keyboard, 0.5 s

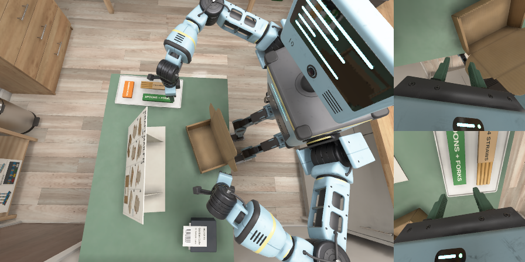R -84 828 443, 0 100 6, -8 -6 99, 62. L 142 756 14, 19 92 33, 24 -37 90, 44. Base. Camera 1770, 5 96 28, 100 -5 0

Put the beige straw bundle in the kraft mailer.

R> a54 f2 w64 k3 e5 j19 L> d14 r22 w3 i8 e10 j16
